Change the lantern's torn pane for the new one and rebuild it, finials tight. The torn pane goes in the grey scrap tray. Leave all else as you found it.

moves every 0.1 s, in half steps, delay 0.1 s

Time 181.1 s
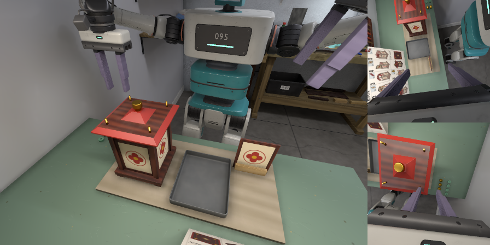C538 R447565378500600501403500525050e415516443 L566538350470595509528500596128e644510375

R576480417
R564488428
R544496450
R525500471
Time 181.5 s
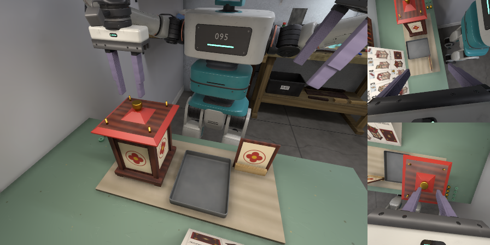C538 R461561363500600501403500525050e426512426 L566538350470595509528500596128e644510375

R510500485
R505500492
R502500496
hold
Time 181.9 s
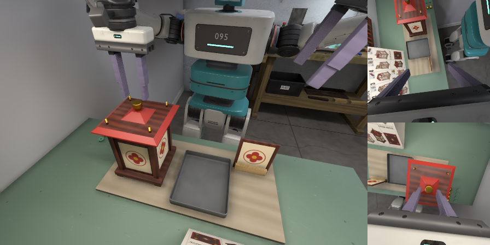C538 R463561361500600500403500525050e428512424 L566538350470595509528500596128e644510375

hold
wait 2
R500508500500500500492
R500518500e496500505
R498528501
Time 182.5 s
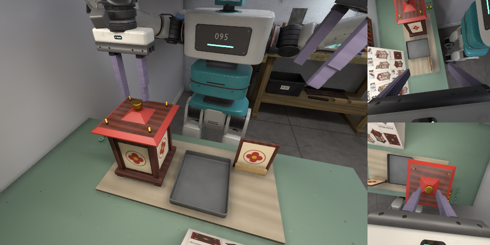C538 R463563361500600500403500525044e427512425 L566538350470595509528500596128e644510375

R500532500
R500530500
R500520500
R500510500
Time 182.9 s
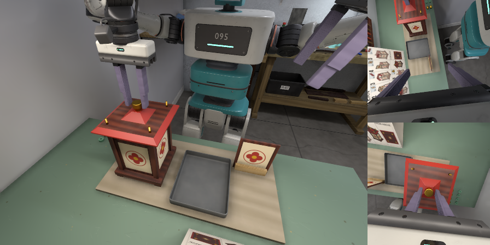C538 R463569361500600500403500525042e426514425 L566538350470595509528500596128e644510375

hold
hold
R500500500500500500477
hold
hold
